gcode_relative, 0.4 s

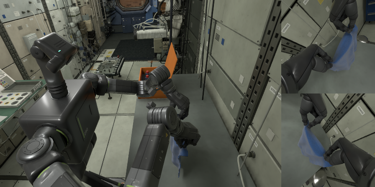R 472 -78 271, 0 1 -100, 85 52 0, 0, tips 14 37 125, 23 42 123, 8 49 127, -10 43 56, -22 42 51. L 473 72 268, -1 0 -100, -87 50 1, 1, tips 15 -34 125, 23 -49 125, 5 -50 126, -10 -43 56, -22 -42 51. Base. Camera 376 -514 797, -10 83 -55, 99 7 -7

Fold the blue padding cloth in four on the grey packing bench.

T2 G91 G1 X0.0 Y0.0 Z0.0 A0.0 B0.0 C0.0 S0.0
